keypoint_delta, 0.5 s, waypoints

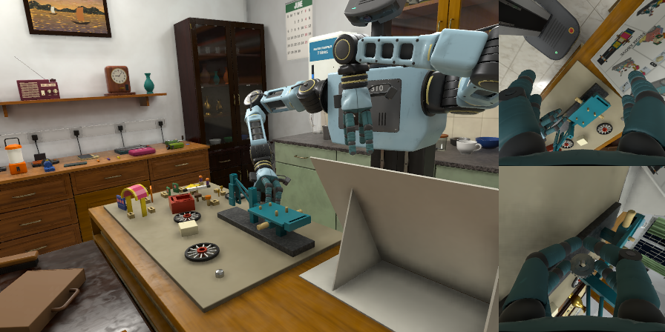R 43 344 909, 7 57 -82, 39 -77 -51, 0, tips 19 -7 129, 19 9 129, -19 25 131, -19 -23 131. L 256 143 772, 7 100 -2, -21 0 -98, 112, tips 19 66 131, 19 -66 131, -19 -66 131, -19 66 131. Base. Camera 404, -1 23 97, 100 6 0

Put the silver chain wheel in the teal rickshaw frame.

R499500499500498498497505502t500500500i500501500m500495499r500506499 L501500500499500500499500500 B500500500
